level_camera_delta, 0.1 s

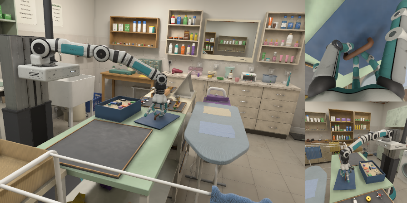R 72 476 1371, 0 100 0, 86 0 -51, 29, tips 0 -23 147, 111 -35 131, 14 18 147, -14 18 147, -113 -36 129. Base. Camera 519, 2 27 96, 100 -7 0

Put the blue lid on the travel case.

R500476500500500500501t500500500i503499497m500500500r500500500l500500500 B500500500
